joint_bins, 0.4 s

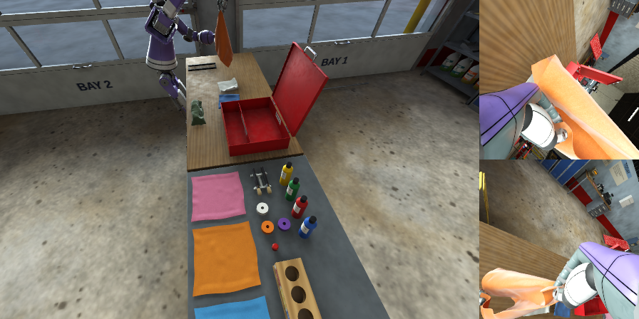R joints 149 9 -114 83 107 -101 82, 446 -54 1305, -26 -22 -94, 87 -48 -13, 0, tips 13 42 123, 17 53 124, 7 45 62, -10 43 56. L joints 37 31 -34 88 132 -64 73, 423 5 1099, -21 -74 64, -23 67 71, 0, tips 16 -40 123, 18 -54 124, 6 -45 63, -10 -43 55. Torso joints 520. Base. Camera 262 -1851 1734, 10 64 -76, 98 -18 -2

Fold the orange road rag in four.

130 135 128 135 128 131 141 0 128 128 128 128 128 128 128 128 128 128 128 128 133 141 135 142 112 127 109 1 128 128 128 128 128 128 128 128 128 128 128 128 128 128 128 128
